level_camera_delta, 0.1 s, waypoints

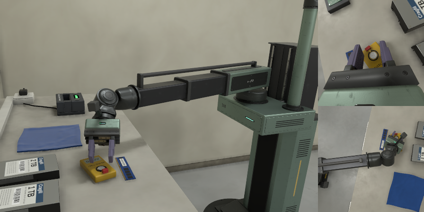R -141 362 702, 7 58 -81, -100 0 -9, 40. Camera 422, 1 29 96, 100 -4 0

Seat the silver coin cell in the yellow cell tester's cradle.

R500485500501500500500
